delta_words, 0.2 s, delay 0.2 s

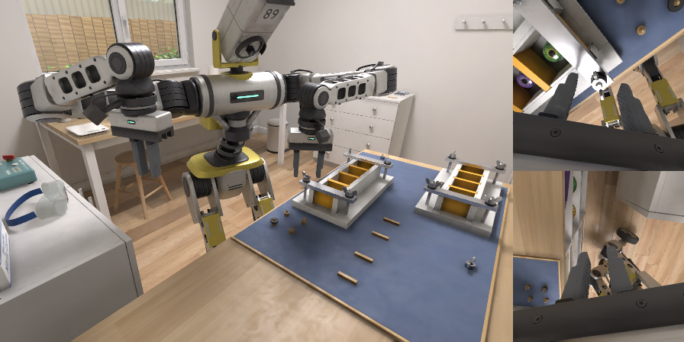R -219 251 537, 0 100 0, -93 0 36, 22. L 143 342 722, 0 100 0, -100 0 8, 50. Base. Camera 452, 0 42 91, 100 -1 0

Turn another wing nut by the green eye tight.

L down 7 B500500500
